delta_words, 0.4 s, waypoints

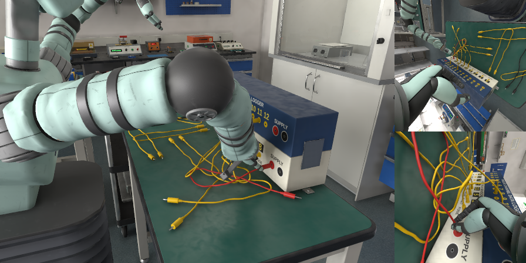R 168 404 699, 63 76 18, -22 -5 97, 0, tips 12 30 105, 14 44 106, 5 36 57. L -137 56 1101, 51 71 48, -31 -37 87, 8, tips 12 -25 104, 13 -54 105, 6 -37 63. Base. Camera 458, 0 39 92, 100 1 0

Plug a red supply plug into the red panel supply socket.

R right 7 up 2 away 2 tipnear 1 tipleft 2t501509497i501491497m500501499 L right 0 open 1t500501500i500500500m500500498 B500500500
